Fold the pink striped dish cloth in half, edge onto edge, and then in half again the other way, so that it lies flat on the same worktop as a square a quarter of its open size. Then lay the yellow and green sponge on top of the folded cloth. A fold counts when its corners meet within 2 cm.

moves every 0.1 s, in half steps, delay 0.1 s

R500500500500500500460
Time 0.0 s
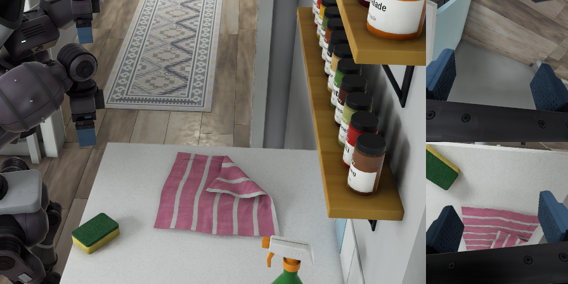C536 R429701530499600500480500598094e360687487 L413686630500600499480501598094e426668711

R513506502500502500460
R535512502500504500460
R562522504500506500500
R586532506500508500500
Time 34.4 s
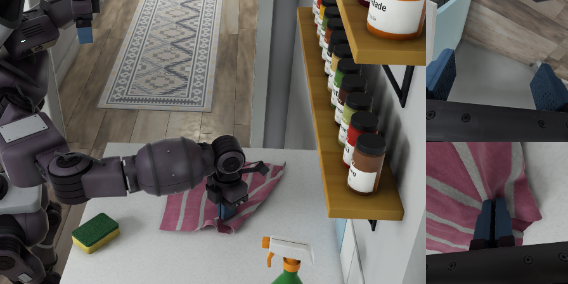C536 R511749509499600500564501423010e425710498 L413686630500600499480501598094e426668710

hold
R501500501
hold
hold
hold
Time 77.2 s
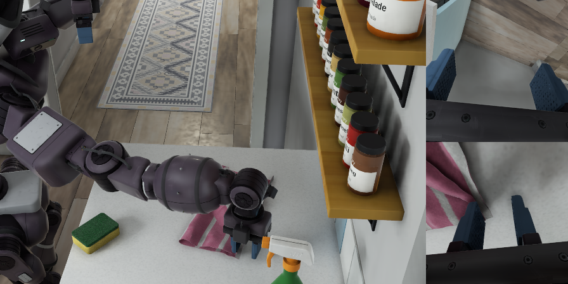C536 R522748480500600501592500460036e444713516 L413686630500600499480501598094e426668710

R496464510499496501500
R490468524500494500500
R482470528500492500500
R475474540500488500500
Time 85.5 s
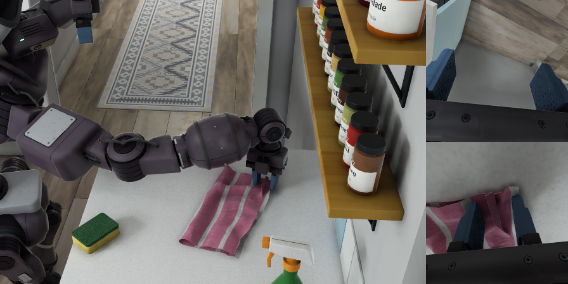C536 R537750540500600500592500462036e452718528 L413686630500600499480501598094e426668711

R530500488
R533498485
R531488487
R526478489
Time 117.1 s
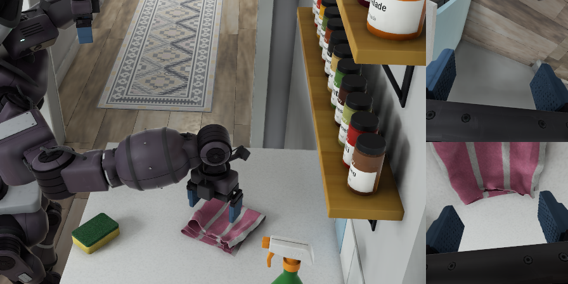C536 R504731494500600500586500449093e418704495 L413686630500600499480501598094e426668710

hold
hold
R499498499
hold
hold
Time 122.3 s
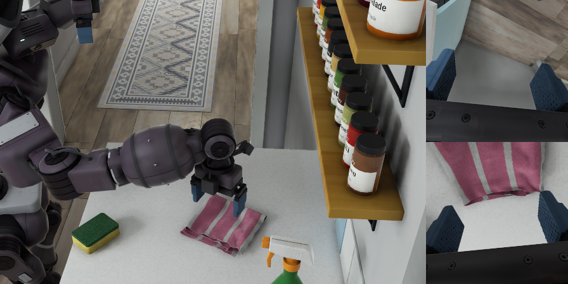C536 R506729496500600500586499449094e421705497 L413686630500600499480501598094e426668710

R500500500
R499502499500502500469
R493510493500508500500
R485520484501514501500
R477530475501520501500
R474538473503524500500
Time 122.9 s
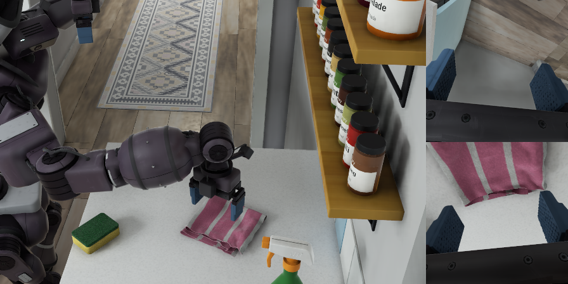C536 R504731495500600500583500445094e419705496 L413686630500600499480501598094e426668710

R477544475503524500500
R482548481501522501500
R489550488501516501500
R494550494501510501500
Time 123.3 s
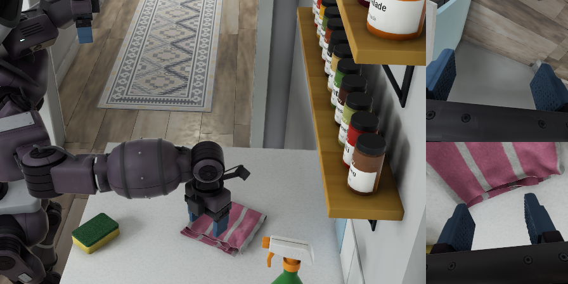C536 R499740489500600501572501431063e413701493 L413686630500600499480501598094e426668710

R497540497
R500528500
R500514500
hold
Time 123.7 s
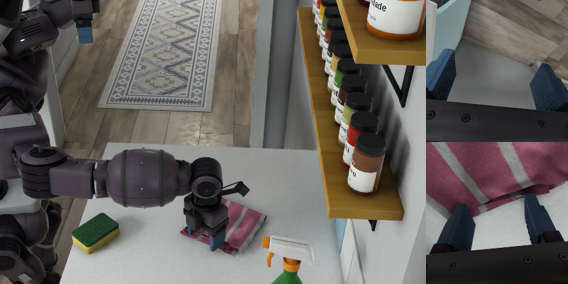C536 R499749488499600501569502428063e412701492 L413686630500600499480501598094e426668710

hold
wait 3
R500502500
R500504500
R500504500
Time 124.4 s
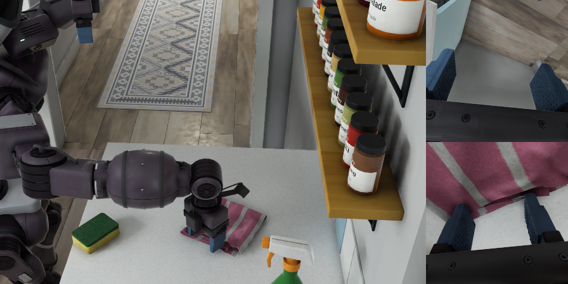C536 R499750488499600501569502428063e412701492 L413686630500600499480501598094e426668710

R500504500
R500504500
R500506500
hold
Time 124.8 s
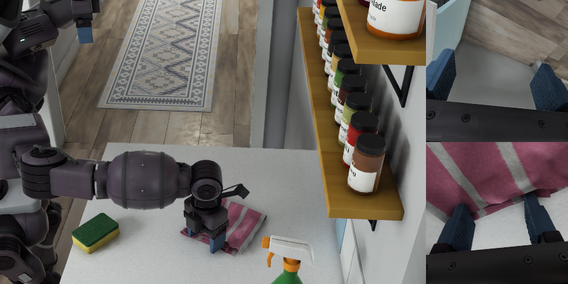C536 R499751488499600501569502428063e412701492 L413686630500600499480501598094e426668710

R500504500
R500504500
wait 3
R501504501501500501500
R501504501503500503500
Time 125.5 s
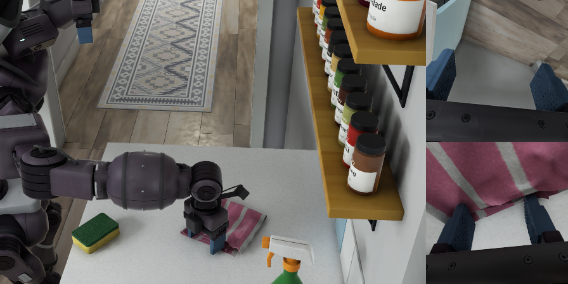C536 R498751488499600501569502428063e412702492 L413686630500600499480501598094e426669710

hold
R500504500
hold
hold
R500504500500496500506
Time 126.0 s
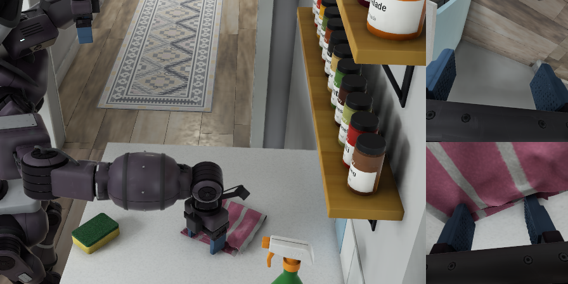C536 R499751489498600503569503428063e412702492 L413686630500600499480501598094e426669710

R497504500499494501513
R496504501499492501500
R496504501501492501520
R497504500501492501500
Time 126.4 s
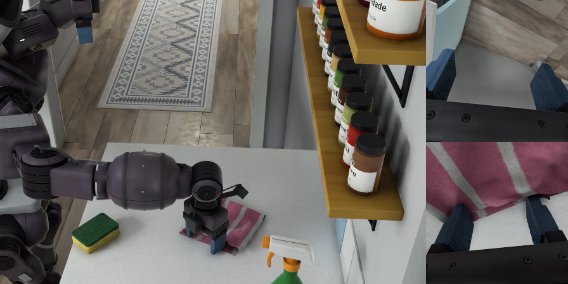C536 R498751489498600502572503431074e412702492 L413686630500600499480501598094e426669710

R497504500500494500500
hold
hold
hold
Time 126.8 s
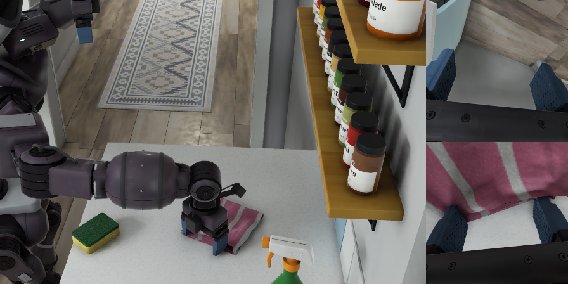C536 R498751489498600502574503433083e411701492 L413686630500600499480501598094e426669710

R500482500
R501460499499498501500
R511442497
R523440498499494499511
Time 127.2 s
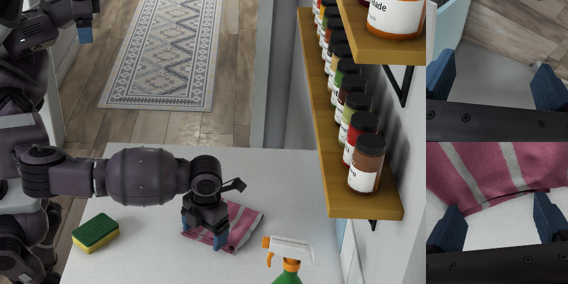C536 R498746489498600501575503434083e411701492 L413686630500600499480501598094e426669710

R527452496497492497500
R524468496497492497500
R514484497
hold
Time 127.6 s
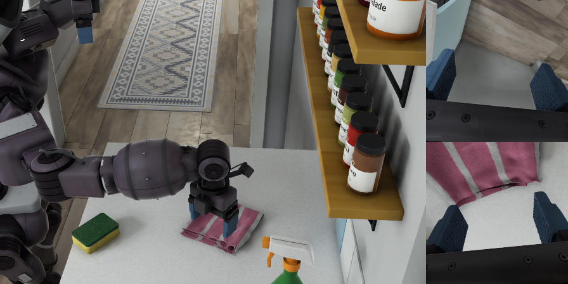C536 R503736488500600500578501438083e417705494 L413686630500600499480501598094e426669710

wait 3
R500500500
hold
hold
R496510504501516501460
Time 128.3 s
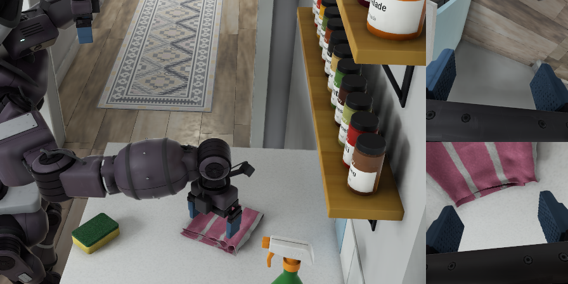C536 R503736488500600500578500438094e418705495 L413686630500600499480501598094e426668710

R491522508501536501460
R491534508503546503460
R493542507503550503500
R497542503504544502472
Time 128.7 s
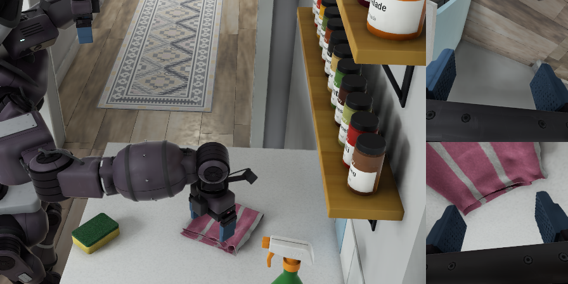C536 R502740489498600501563502422079e416705494 L413686630500600499480501598094e426668710

R499536501503534500500
R500528500501518501500
R500522500
R500512500500500500500
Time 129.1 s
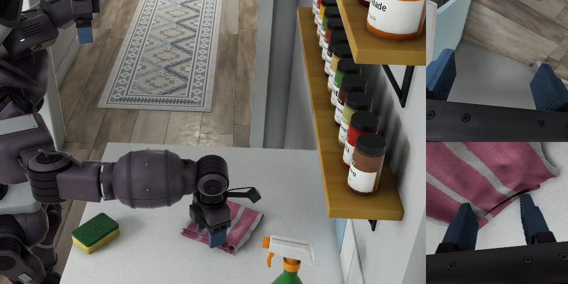C536 R501748490498600503542504409051e415705493 L413686630500600499480501598094e426668710

R500504500
hold
hold
hold
